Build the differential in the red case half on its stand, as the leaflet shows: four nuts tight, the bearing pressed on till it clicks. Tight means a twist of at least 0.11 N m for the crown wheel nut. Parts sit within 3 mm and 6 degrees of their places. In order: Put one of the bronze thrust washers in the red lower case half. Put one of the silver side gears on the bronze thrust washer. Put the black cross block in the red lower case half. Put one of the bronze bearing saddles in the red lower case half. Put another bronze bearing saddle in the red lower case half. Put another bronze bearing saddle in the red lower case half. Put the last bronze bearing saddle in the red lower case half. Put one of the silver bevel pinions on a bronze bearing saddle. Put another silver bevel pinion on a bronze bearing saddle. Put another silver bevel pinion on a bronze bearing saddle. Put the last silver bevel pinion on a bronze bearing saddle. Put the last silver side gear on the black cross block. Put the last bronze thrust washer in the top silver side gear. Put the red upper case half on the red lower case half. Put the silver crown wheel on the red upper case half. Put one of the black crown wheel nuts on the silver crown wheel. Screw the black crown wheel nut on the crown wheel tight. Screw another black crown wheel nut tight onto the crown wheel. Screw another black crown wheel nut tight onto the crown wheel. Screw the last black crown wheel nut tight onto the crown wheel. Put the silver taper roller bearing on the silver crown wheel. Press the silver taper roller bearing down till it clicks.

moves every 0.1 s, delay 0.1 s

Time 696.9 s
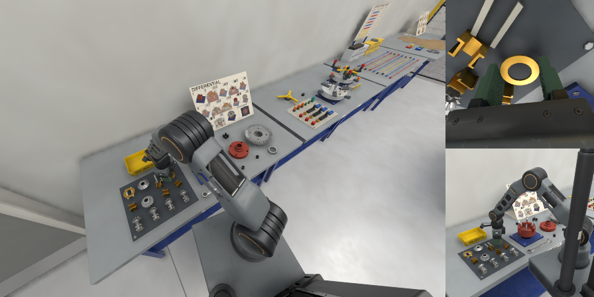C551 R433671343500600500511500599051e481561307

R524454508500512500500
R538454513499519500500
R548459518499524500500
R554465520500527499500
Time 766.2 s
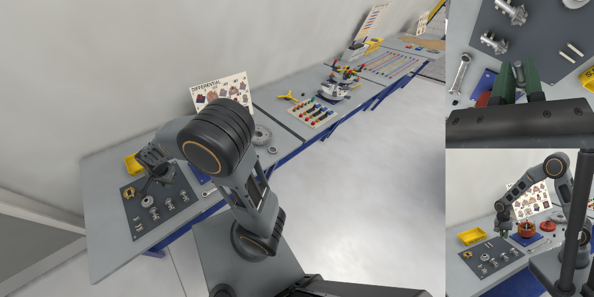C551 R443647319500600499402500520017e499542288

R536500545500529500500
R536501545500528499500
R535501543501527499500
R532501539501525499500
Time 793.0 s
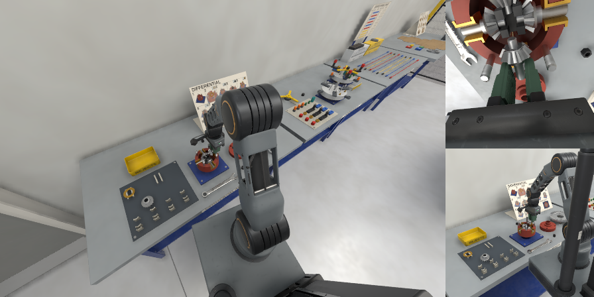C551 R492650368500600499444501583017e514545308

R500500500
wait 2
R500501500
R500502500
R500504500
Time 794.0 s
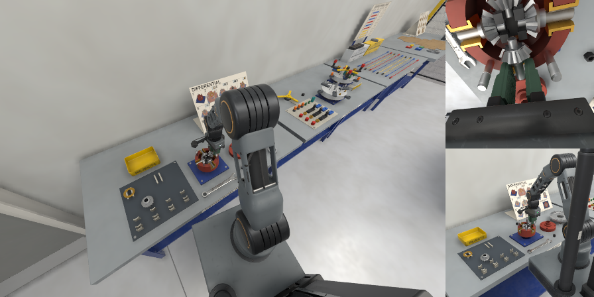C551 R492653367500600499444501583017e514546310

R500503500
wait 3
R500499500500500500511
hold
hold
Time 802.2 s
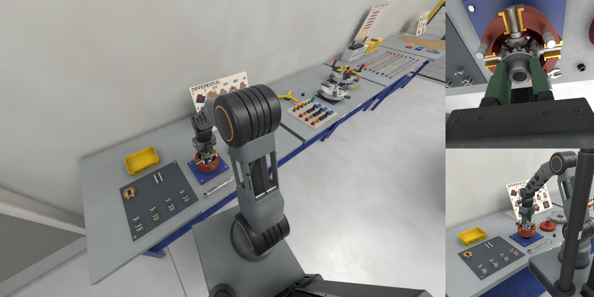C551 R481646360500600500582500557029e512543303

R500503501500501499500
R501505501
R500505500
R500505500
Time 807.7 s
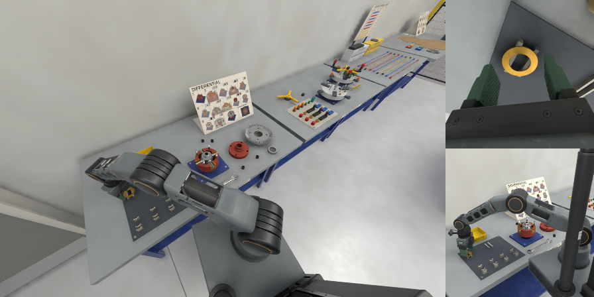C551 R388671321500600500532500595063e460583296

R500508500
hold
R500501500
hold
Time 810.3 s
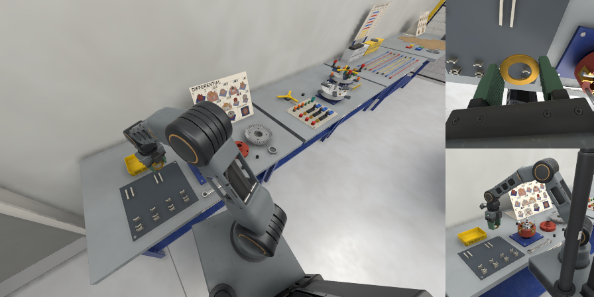C551 R432640340500600499559501580051e491549298

R554500524500511499500
R555500524500510499500
R554500523500510499500
R554500523500511500500
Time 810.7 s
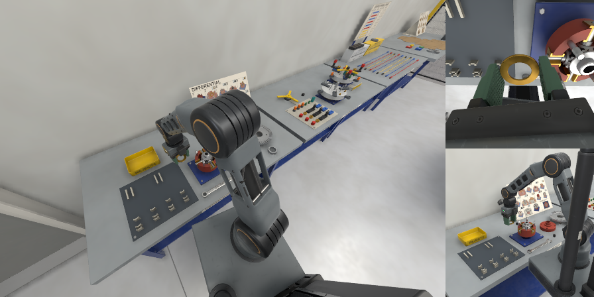C551 R456640350500600499571501570051e502544299

R553501523500510500500
R545506520500509499500
R534512515500507499500
R522514510500504499500
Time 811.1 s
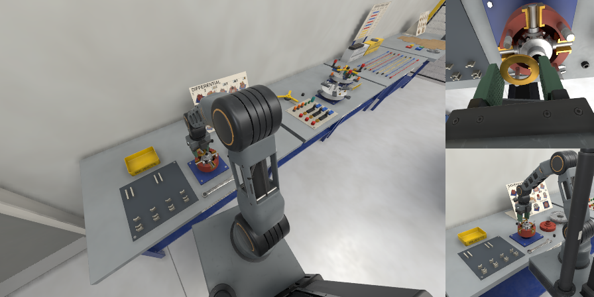C551 R477642358500600498581501559051e511542300

R511512505
R504507502
hold
R500500500
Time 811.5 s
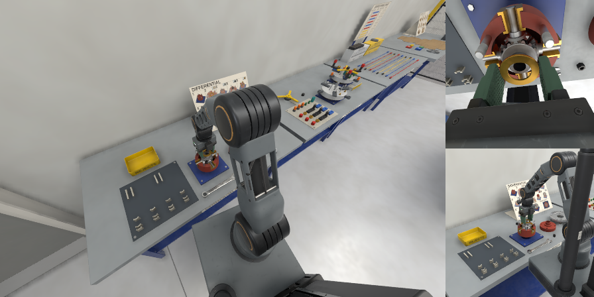C551 R481646360500600499582501557051e512543303

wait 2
R500501500
R500504500
R500505499
R500505499
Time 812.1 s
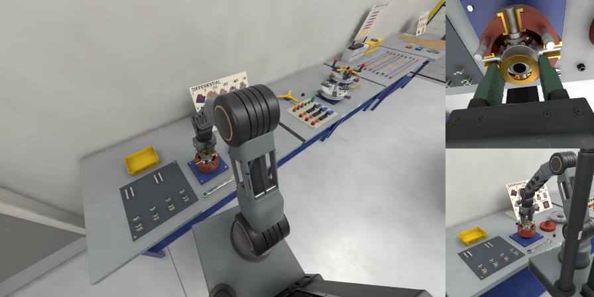C551 R481647360500600499582501557051e512543304

R500505500
R500506500
R500506500
R500505500
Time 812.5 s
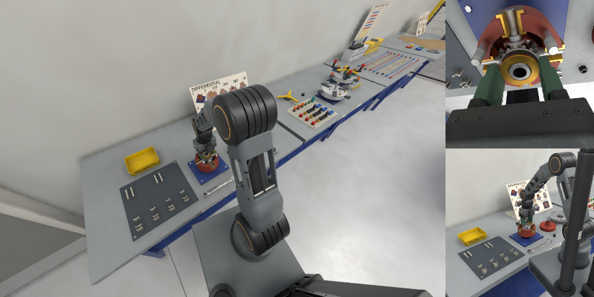C551 R481650360500600499582501557051e511544305

R500504500
R500505500
R500504500
hold
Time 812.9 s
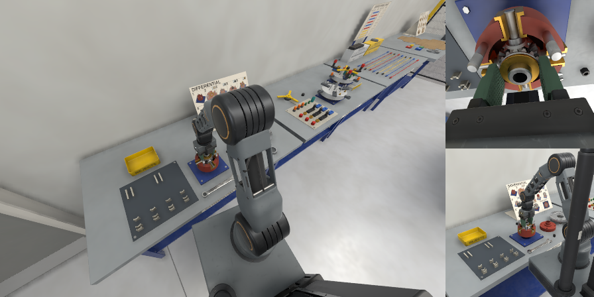C551 R481652360500600499582500557051e510544306

R500500500
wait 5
R500500500501500500510
R500500500501500500507
hold
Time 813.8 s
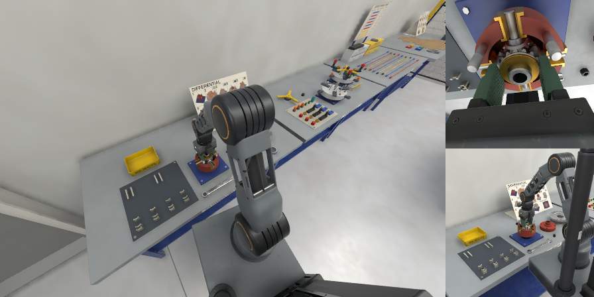C551 R481652360500600500582500557051e510544306

hold
hold
hold
R500498500
R500495500
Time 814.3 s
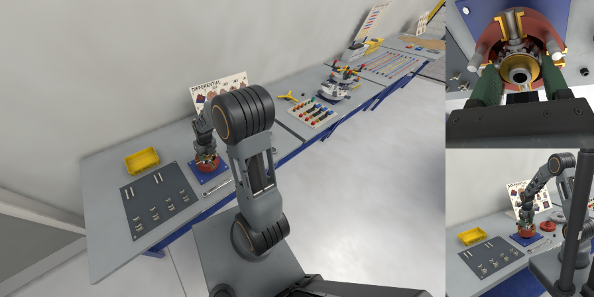C551 R481652360500600500582500557058e510544306

R501490500
R501484501500501501500
R506484504500502500500
R515490508500504500500
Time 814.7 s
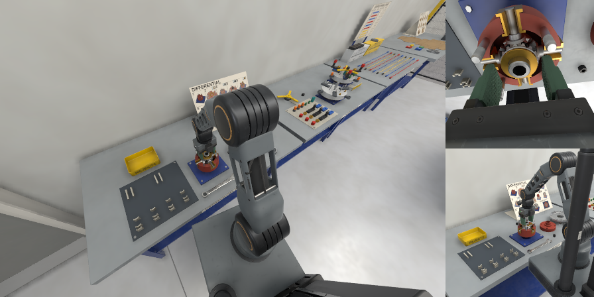C551 R481647360500600500583500556058e512543304

R526498514500506500500
R537504520500509500500
R545509525500512500500
R550512527500513500500
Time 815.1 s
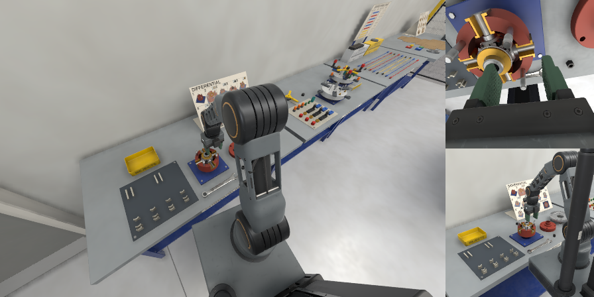C551 R492646366500600500588501548058e516543305

R552515528500513499500
R551517528500513499500
R546516525501512499500
R539513521501510499500
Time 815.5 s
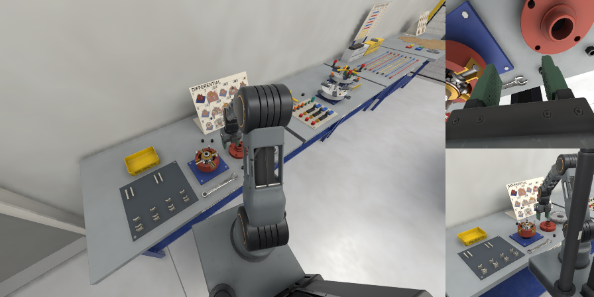C551 R514652378499600499595501530058e523547315

R529509515501507500500
R516505509501504500500
R507502504
R502501501
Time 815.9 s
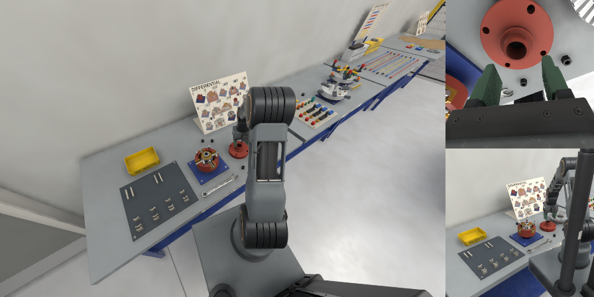C551 R527656385499600500598501519058e528551321

hold
hold
R496502503499500500494
R494506505499499500500
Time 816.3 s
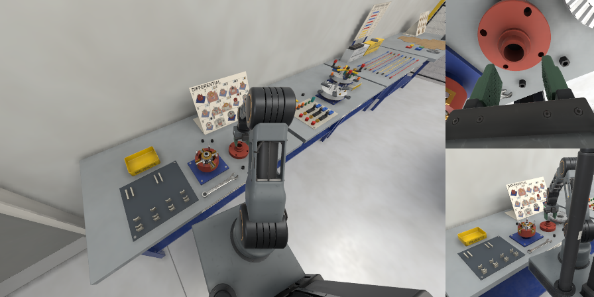C551 R527656386500600500598500519058e528552321

R495513505
R496519503
R498522502
R499522501
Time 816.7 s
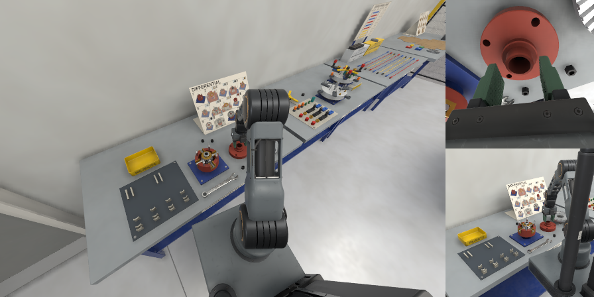C551 R525663388500600499598500519052e527555325

R500515500
R500507500
R500503500
hold
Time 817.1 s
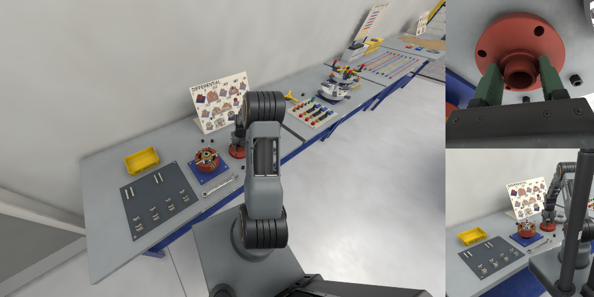C551 R525668388500600499598500519052e527558329

hold
R500498500
R500493500
R500482500500501500500
R500475499500504500500
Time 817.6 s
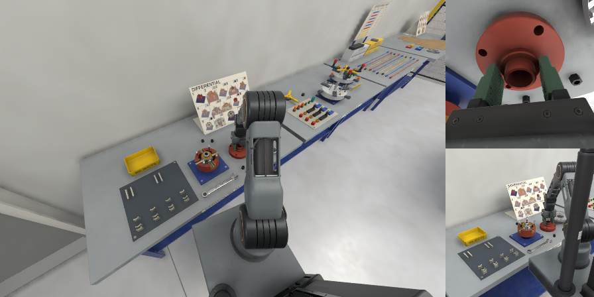C551 R525667388500600500598500519052e527558328

R499475498500513500500
R499481496500522500500
R498490495500527500500
R498497495500528500500
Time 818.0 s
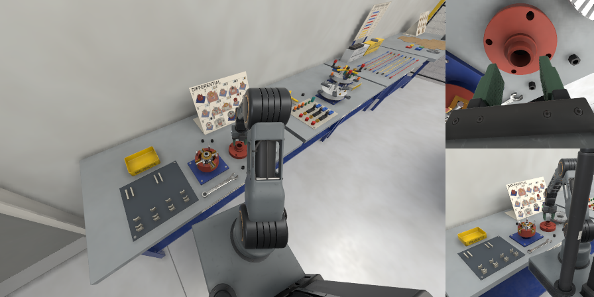C551 R525657387500600500600500500052e527553323

R499499497500521500500
R500500498500512500500
R500500499
R500500500500501500500
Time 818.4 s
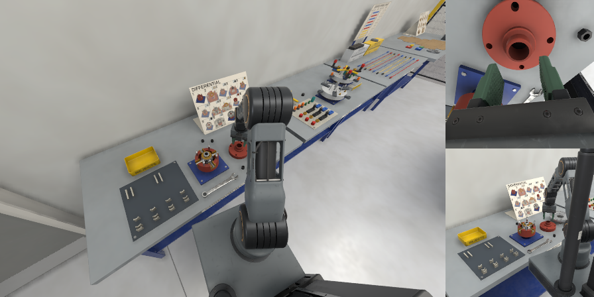C551 R524656385500600500595500469052e526551321

hold
hold
R502502504
R503506507
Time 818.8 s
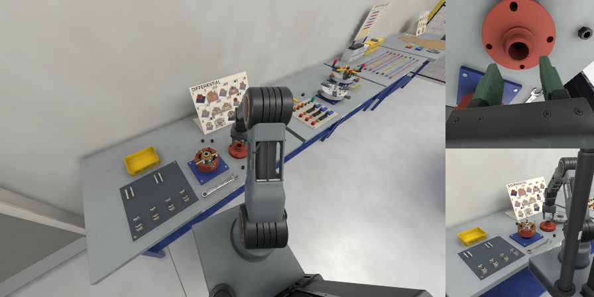C551 R524656385500600500595500468052e526551321

R502513506
R501520503
R501523501
R500522501
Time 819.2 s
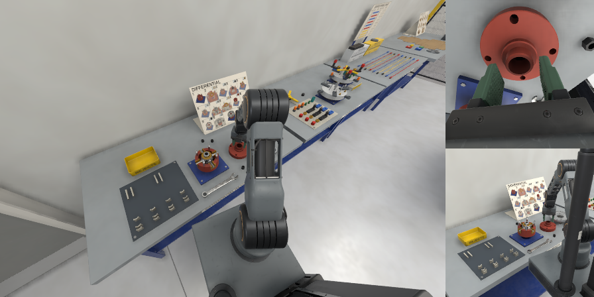C551 R525663387500600500595500468052e527555325

R500515500
R500507500
hold
R500502500
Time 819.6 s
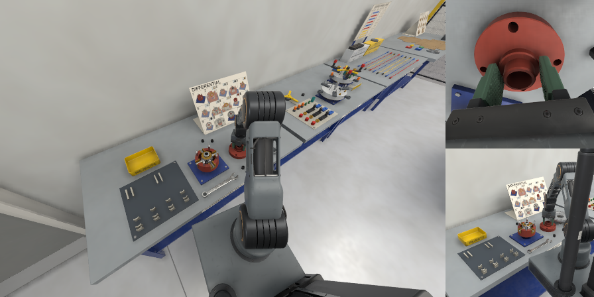C551 R525668388500600500595500468052e527558329

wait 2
R500502500500500500460
R500502500500500500460
R500502500500500500460
hold
R499502500500500500460
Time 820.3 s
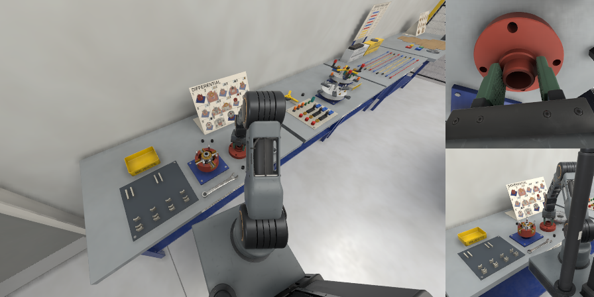C551 R525668388500600500595500468041e527558329

R500502500500500500460
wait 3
R500501500
R500500500
R500497500
R500493500
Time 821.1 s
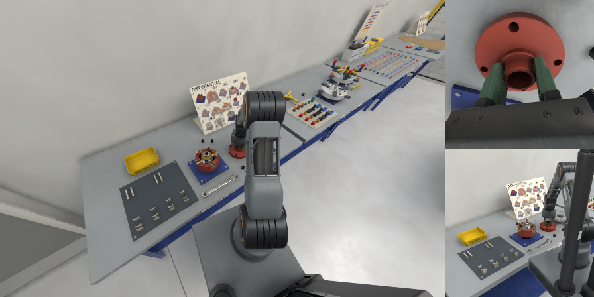C551 R525668388500600500595500468040e527558329

R500488500
R500483500
R501479500
R500473501
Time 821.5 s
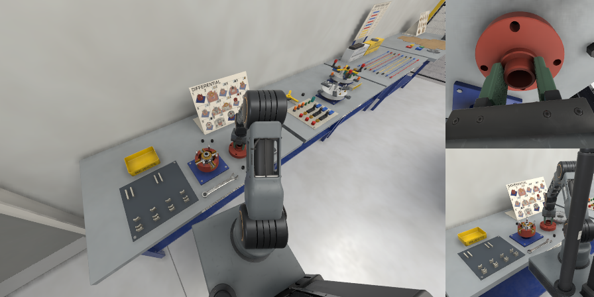C551 R525666387500600500595500468040e527557327

R500473500
R500476500
R500480500
R500480500
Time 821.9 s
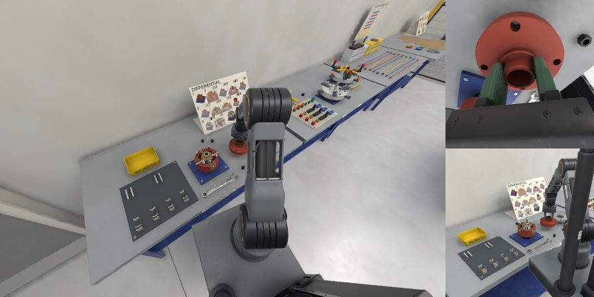C551 R525657387500600500595500468040e527553323

R500480499
R500479499
R499480499
R498480496
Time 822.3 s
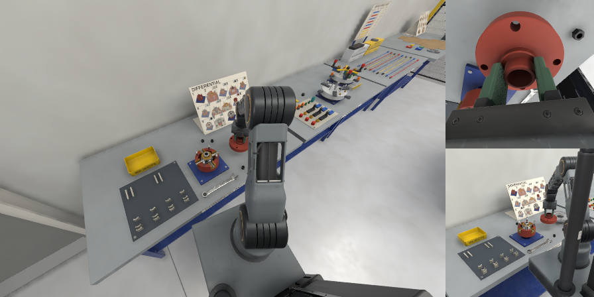C551 R525650387500600500595500468040e527550319

R497480491
R495479484500499500500
R492479477500498500500
R489479470500498500500
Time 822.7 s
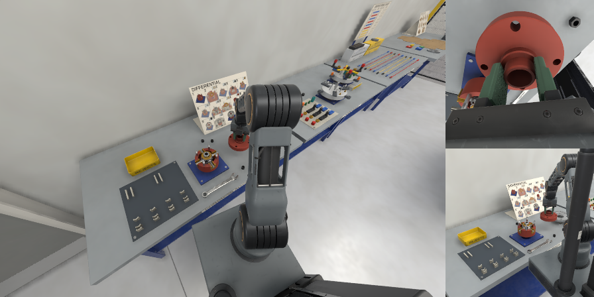C551 R523643382500600500595500469040e526546314

R487480465500498500500
R484480462500497500500
R482480461500496500500
R480481463499495500500
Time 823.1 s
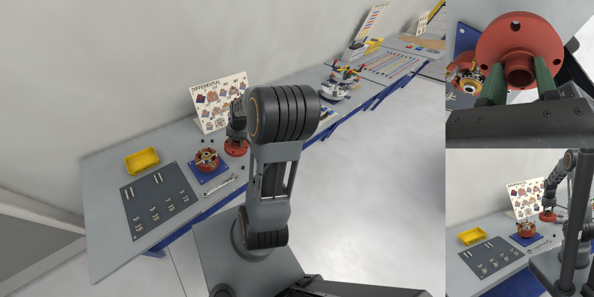C551 R518637369500600500596500472040e525539299

R477482466499494500500
R474485473500493500500
R474488481500493500500
R477491488500495500500
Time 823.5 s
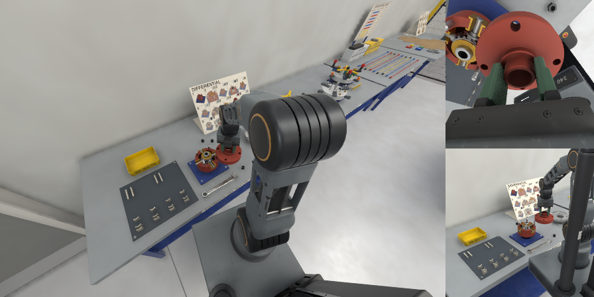C551 R507631353500600500599499483040e525536286

R483493493500497500500
R490494495500497500500
R495495498
hold
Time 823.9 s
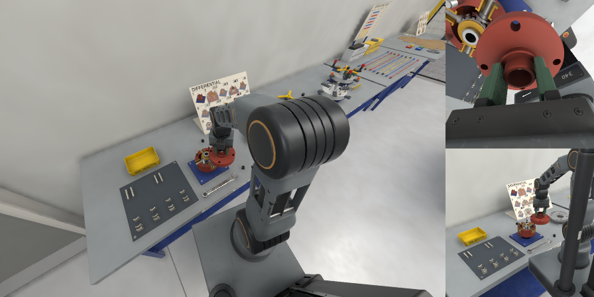C551 R500630350501600500599499488040e524535283

hold
hold
R500494499
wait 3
R500492500
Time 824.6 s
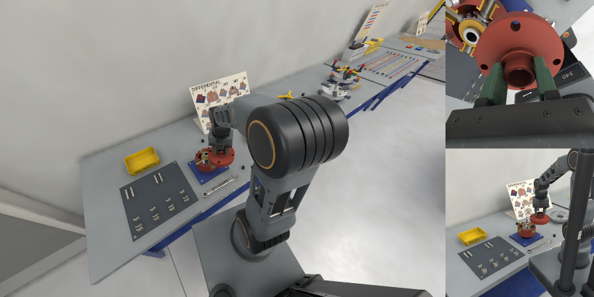C551 R500630350501600500599499488040e524535283

R500489500
R500487500
R500487500
R498487501
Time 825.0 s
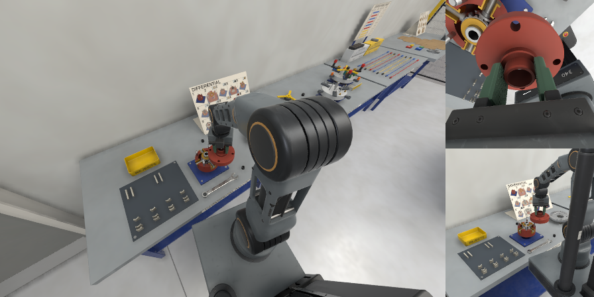C551 R500628350501600500599499488040e525535282

R494488502
R489491505
R483496508500499500500
R478500511
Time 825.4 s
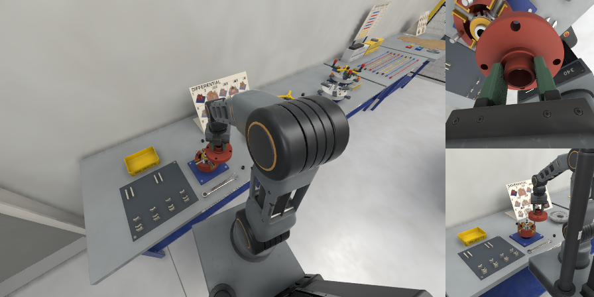C551 R496626352501600500599499488040e524535283

R474503513500498501500
R475505512
R478506510500499500500
R483504508
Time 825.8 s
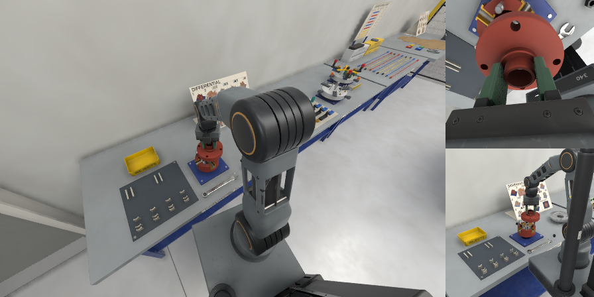C551 R486630357500600499600500490040e519537291

R489502505
R495499503
R498497500
hold
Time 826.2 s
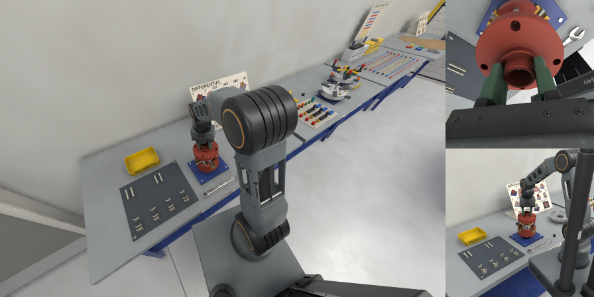C551 R481632360500600499600499491040e515539296

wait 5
R501494499
hold
hold
hold
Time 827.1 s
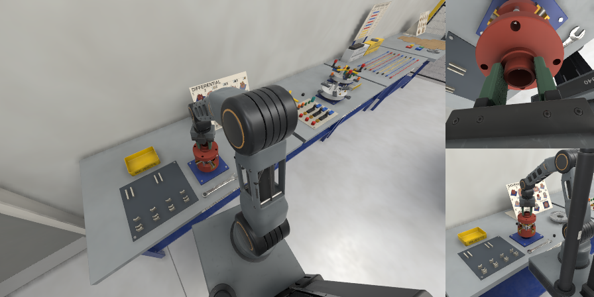C551 R481633360500600499600499491040e515539296

R501495500500499500500
R501495501
R500496501
R500498500
R500500499
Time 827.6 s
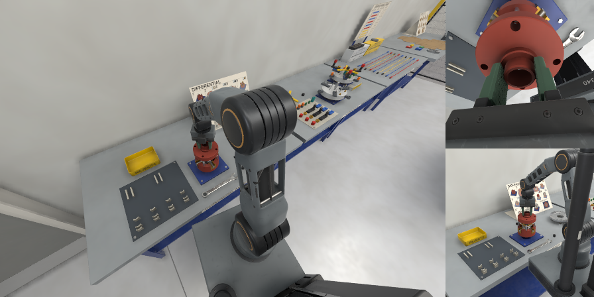C551 R481633360501600499600499491040e515540297

R501500499
R501500500
R500500500
R500500499
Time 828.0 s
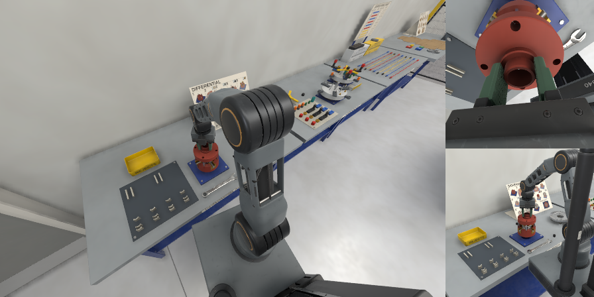C551 R481635360500600499600499492040e515540298

R500500499
R501500499
R501500499
R500499499
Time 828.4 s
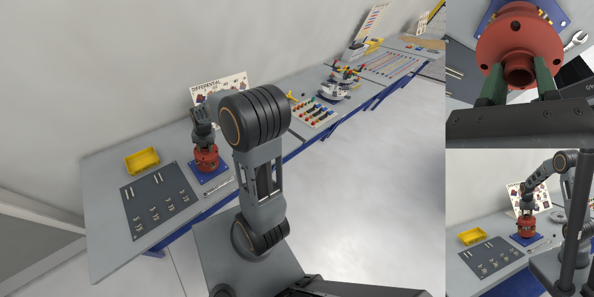C551 R481638360500600499600499492040e514541299

R500499499
R500500500
R501500500
R501500499
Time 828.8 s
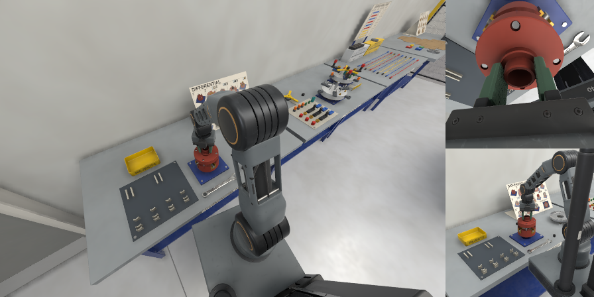C551 R481640360501600499600499492040e513541300

R500500499
R500500499
R500499500
R501499499
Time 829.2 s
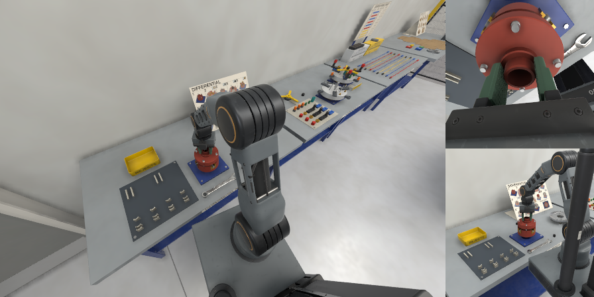C551 R481643360501600499600499492040e513542301

R501500499
R500500499
R500500499
R500500499
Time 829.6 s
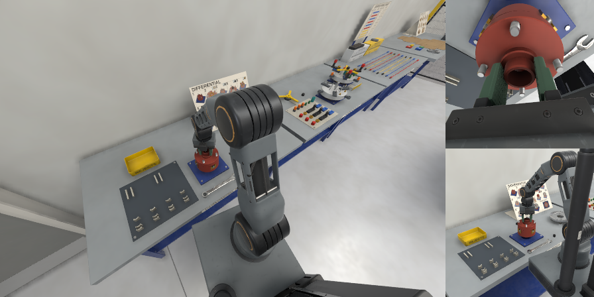C551 R481645360500600499600500492040e512542302

hold
R500495500
hold
hold
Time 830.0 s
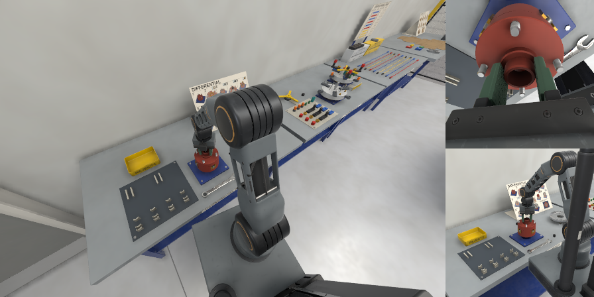C551 R481645360500600499600499492040e512542302

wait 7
R500500499500500500538
hold
hold
hold
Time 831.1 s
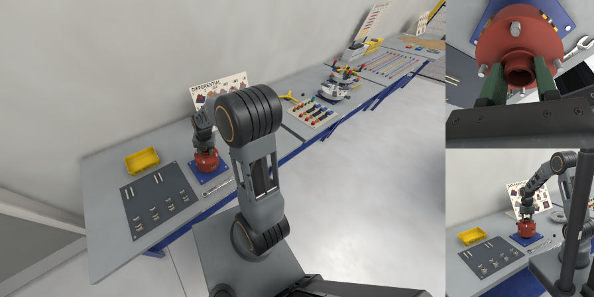C551 R481645360500600499600500492040e512542303

hold
R501500500
hold
hold
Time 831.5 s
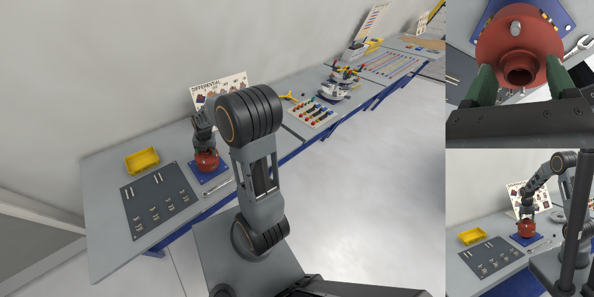C551 R481645360500600499600500492068e512542302

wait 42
R500499500
R500495500
R501489500
R502481500
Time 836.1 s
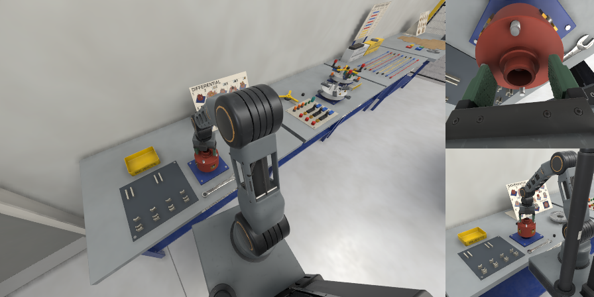C551 R481645360500600499600500492074e512542302

R507475503500499500500
R517477509501496500500
R526495517500492499500
R536501526499489499500
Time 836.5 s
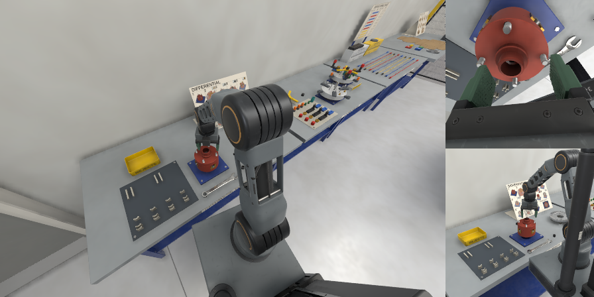C551 R484638362500600500600500494078e515541300

R546501528500487500500
R551502530500486500500
R551505532500486499500
R551510533500486499500
